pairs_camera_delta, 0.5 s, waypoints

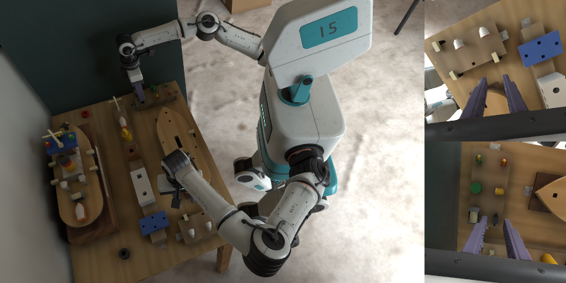R -307 -201 1232, 0 54 84, 38 78 -50, 35. L -89 194 963, 1 53 85, -99 12 -6, 34. Base. Camera 1011, 0 -54 -84

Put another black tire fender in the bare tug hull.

R: position x=+0 y=+0 z=+0 rotation rx=+0.1 ry=+0.0 rz=+0.0 | L: position x=+0 y=+56 z=-1 rotation rx=-0.7 ry=-8.3 rz=-12.2 grip=+1 | base forward=+0 left=+0 turn_left=+0.0
